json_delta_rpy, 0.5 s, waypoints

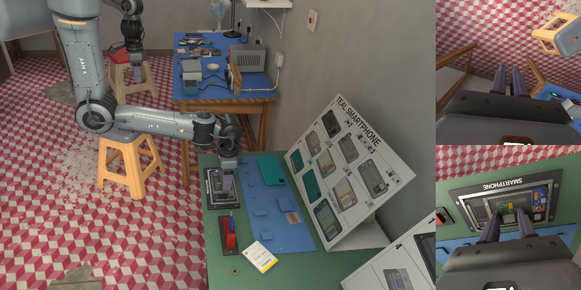R 263 -508 22, 0 0 -100, 76 66 0, 38. L 455 70 167, -1 0 -100, 62 79 -1, 15. Base. Camera -405 -906 721, 68 44 -58, 56 -83 3

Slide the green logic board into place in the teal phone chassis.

{"right": {"rotation": {"roll": -0.1, "pitch": 0.0, "yaw": -0.4}, "grip": 0.36}, "left": {"position": {"x": 0.1, "y": 0.1, "z": 0.4}, "rotation": {"roll": 0.0, "pitch": 0.2, "yaw": -0.2}}}
